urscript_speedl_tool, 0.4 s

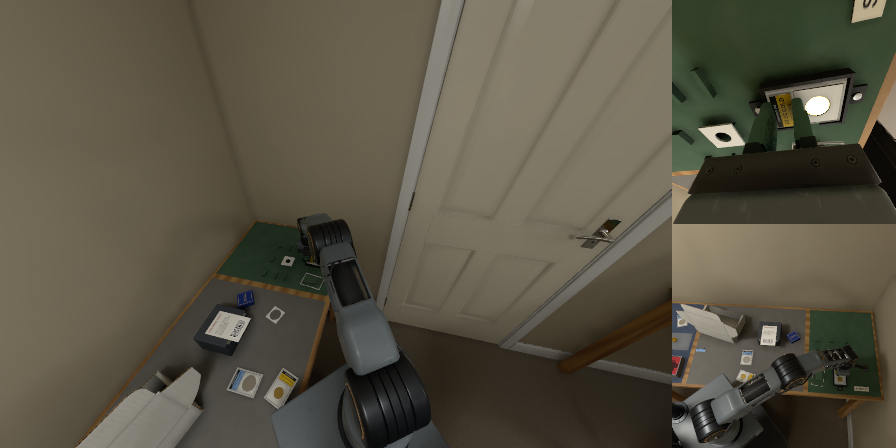R -109 752 664, 0 100 2, 98 0 -22, 22. Base. Camera 1600, 0 65 76, 100 0 0

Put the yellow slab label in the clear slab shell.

speedl(in_tool([0.000, 0.000, 0.000, 0.00, 0.00, 0.00]), a=5)
rq_move(155)
set_base([0.000, 0.000, 0.000])
